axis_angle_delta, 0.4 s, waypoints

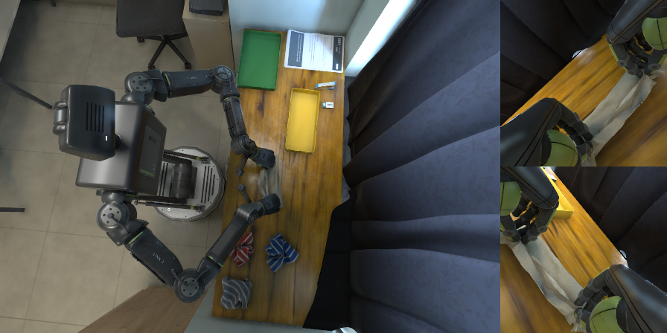R 538 -116 810, 0 4 -100, 89 45 1, 0, tips 16 44 122, 21 57 125, 4 53 124, -13 51 122, -28 54 109. L 513 37 812, 1 -2 -100, -99 17 -2, 0, tips 15 -43 123, 21 -56 125, 4 -55 125, -13 -51 121, -27 -53 109. Base. Camera 467 -190 1922, -2 20 -98, 100 8 0

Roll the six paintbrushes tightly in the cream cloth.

right position: 2.0 0.2 2.0; rotation: 0.15 0.71 0.69 0.7; thumb: 0.1 1.3 -0.5; index: -0.1 -1.1 -0.4; middle: 0.0 -0.2 -0.2; ring: 0.0 0.1 0.0; little: 0.0 0.0 0.0
left position: 2.5 0.2 2.0; rotation: -0.62 -0.78 0.06 0.8; gripper: 0.1; thumb: 0.2 -1.7 -0.7; index: -0.1 1.1 -0.4; middle: 0.0 0.4 -0.2; ring: 0.0 0.0 0.0; little: 0.0 -0.1 0.0
base: 0.1 0.0 0.0
